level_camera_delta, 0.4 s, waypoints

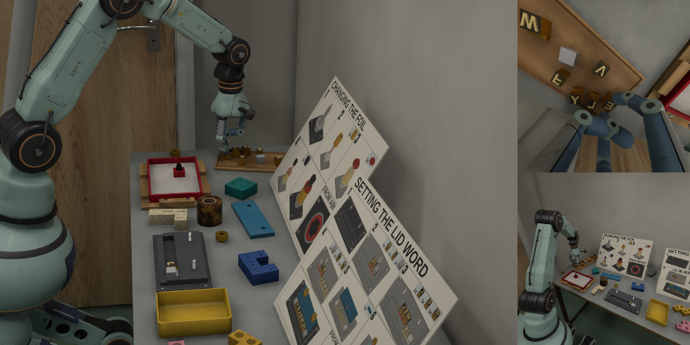R -61 862 2015, -1 100 0, -100 -1 -8, 34, tips 0 29 102, 20 12 147, -20 12 147. Base. Camera 901, 1 42 91, 100 -1 0

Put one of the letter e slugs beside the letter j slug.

R500507500500500500500t500500499i500500499m500501500 B500500500
